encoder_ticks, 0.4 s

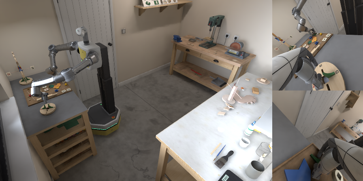R joints 55 64 -84 121 94 -91 -128, 393 -325 871, 0 0 -100, -96 -27 0, 12, tips 16 31 122, 18 71 124, 7 47 80, -11 43 71. L joints 79 47 -88 69 135 -69 -89, 677 202 979, -1 1 -100, 38 93 0, 16, tips 16 -28 122, 17 -73 124, 7 -47 80, -11 -43 71. Torso joints 822. Base. Camera 750 1804 2081, -50 -63 -59, -78 62 0
2668,2778,1094,3424,3120,1012,586,12,16,31,122,18,71,124,7,47,80,-11,43,71,2952,2586,1052,2832,3582,1267,1039,16,16,-28,122,17,-73,124,7,-47,80,-11,-43,71,822,0,0,2048

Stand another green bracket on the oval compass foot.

2668,2778,1094,3425,3119,1012,587,5,18,37,122,18,65,124,7,47,80,-11,43,71,2952,2585,1052,2831,3582,1267,1039,16,16,-29,122,17,-73,124,7,-47,80,-11,-43,71,822,0,0,2048
